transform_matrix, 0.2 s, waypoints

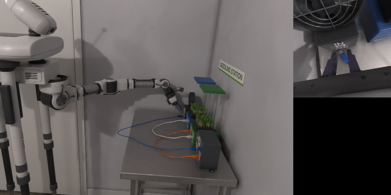R 956 358 51, 57 -3 -82, -6 -100 0, 26. Camera 657 -1081 612, 4 95 -32, 100 -2 5
matrix: 0.816 -0.064 0.574 0.956 -0.055 -0.998 -0.034 0.358 0.575 -0.004 -0.818 0.051; gripper: 0.026

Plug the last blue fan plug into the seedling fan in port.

matrix: 0.815 -0.064 0.576 0.955 -0.055 -0.998 -0.034 0.359 0.577 -0.004 -0.817 0.051
